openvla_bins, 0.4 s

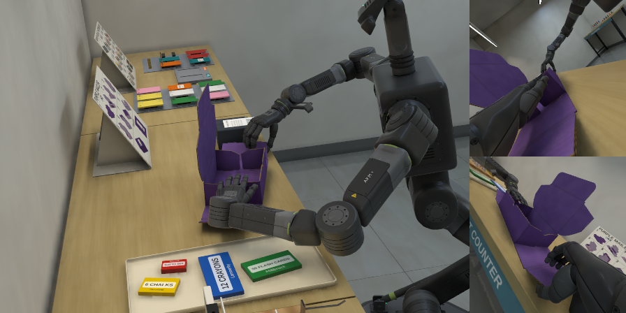R 83 -28 2167, -25 96 11, -73 -11 -67, 48, tips 15 15 125, 21 78 125, 4 78 125, -13 79 122, -28 81 109. L 14 154 1823, 10 54 83, -9 84 -54, 31, tips 56 -104 74, 27 -146 95, 4 -153 102, -18 -145 97, -40 -121 87. Base. Camera 1643, -8 -92 -38

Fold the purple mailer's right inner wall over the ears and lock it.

121 99 102 125 100 116 125 128 128 128 128 128 128 128 128 128 128 128 128 128 128 128 128 128 128 128 128 128 40 128 128 128 128 128 128 128 128 128 128 128 128 128 127 128 128 128 128
